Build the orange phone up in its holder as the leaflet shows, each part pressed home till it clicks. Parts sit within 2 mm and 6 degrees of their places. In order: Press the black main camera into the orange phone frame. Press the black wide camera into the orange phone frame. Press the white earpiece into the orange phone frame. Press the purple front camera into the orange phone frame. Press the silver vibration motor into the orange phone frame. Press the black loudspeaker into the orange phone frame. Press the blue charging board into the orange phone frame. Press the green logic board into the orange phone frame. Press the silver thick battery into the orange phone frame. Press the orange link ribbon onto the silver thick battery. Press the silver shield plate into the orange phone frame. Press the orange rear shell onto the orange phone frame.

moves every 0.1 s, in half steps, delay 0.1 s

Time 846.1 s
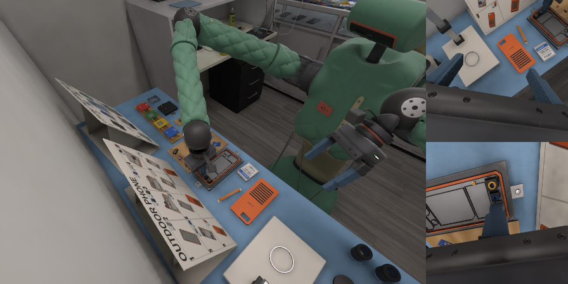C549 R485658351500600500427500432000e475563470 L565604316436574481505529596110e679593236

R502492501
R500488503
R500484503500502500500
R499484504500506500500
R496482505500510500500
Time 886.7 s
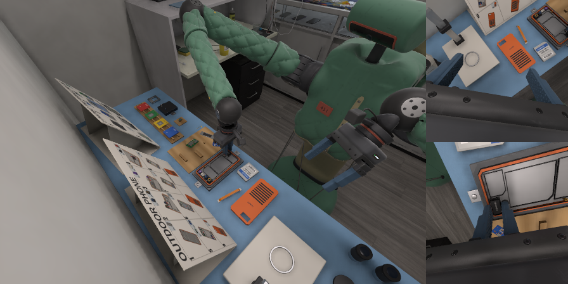C549 R510657376500600499427500431017e479561491 L565604316436574481505529596110e679593236

hold
R502498501500500500497
hold
R502498501500500500497
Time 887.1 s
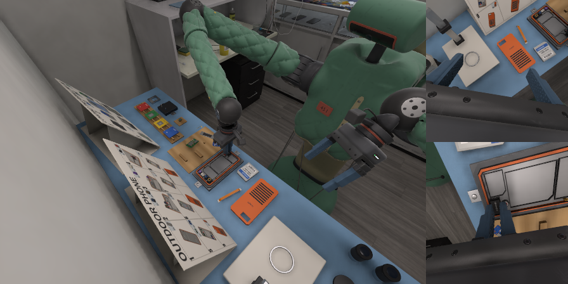C549 R510657376500600499427500431011e479561491 L565604316436574481505529596110e679593236

hold
R502498501500500500497
hold
hold
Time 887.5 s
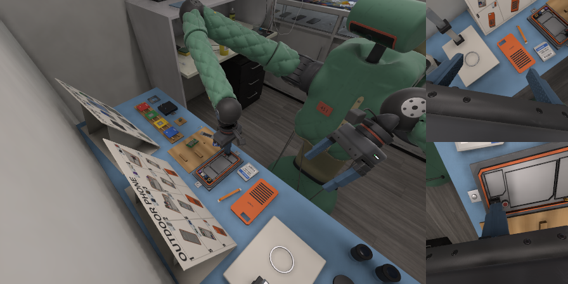C549 R510657376501600500427500431000e479561491 L565604316436574481505529596110e679593236

R502498501
R502500501
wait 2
R502498501
hold
R502500501
hold
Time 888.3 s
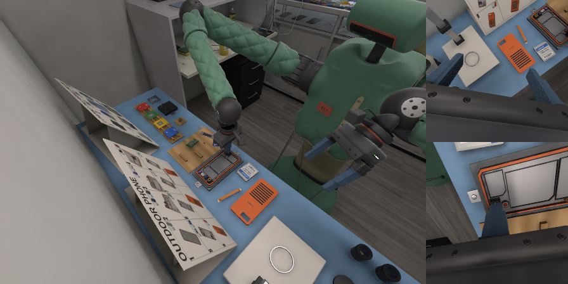C549 R510657376501600500427500431000e479561491 L565604316436574481505529596110e679593236

R502500501
R502500501
R502500501
R502502501
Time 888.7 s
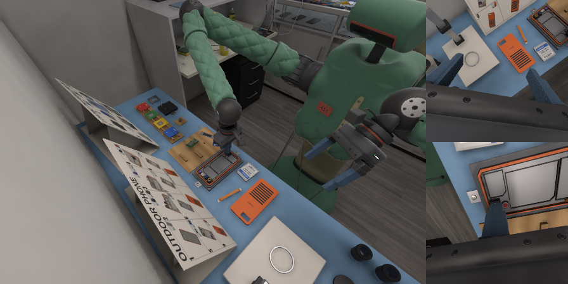C549 R510658376501600500427500431000e479561491 L565604316436574481505529596110e679593236

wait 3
R502498501
R502492501500502500500
R502482501500504500500e498502499
R501474506500510500500e500500503
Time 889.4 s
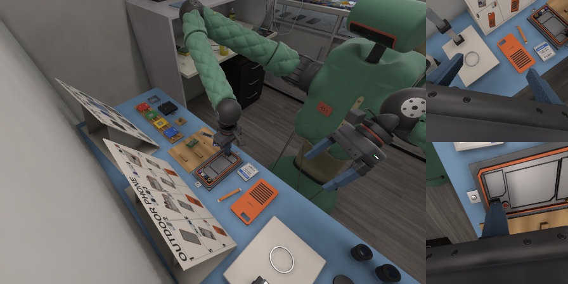C549 R510658376501600500427500432000e479561491 L565604316436574481505529596110e679593236

R497470510500520500500e504496511
R492470516500530500509e507494516
R484480523500536500500e507500523
R476488527500538500512e506506528
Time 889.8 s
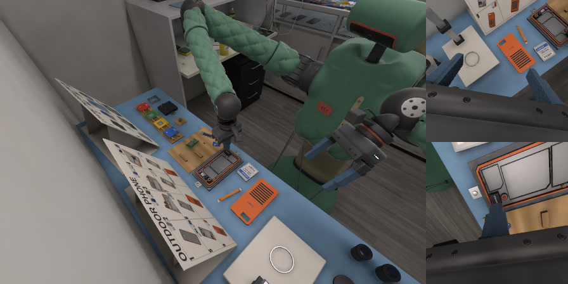C549 R509652378501600500418500442000e480560495 L565604316436574481505529596110e679593236

R472498531500538500500e505512532
R471504536500538500506e505516532
R472510534500538500500e502518530
R476514529502538501500e499516523
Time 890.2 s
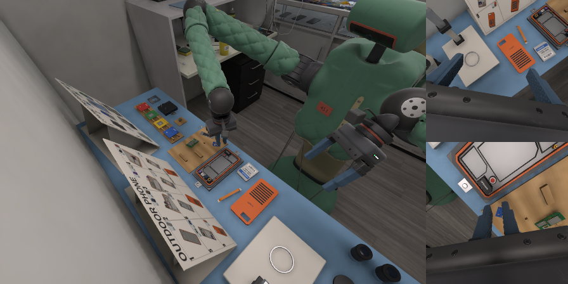C549 R503652384501600499406500467018e482562503 L565604316436574481505529596110e679593236

R483518525502538501500
R486522520500538500500
R490522512500536500500
R494522508500534500500
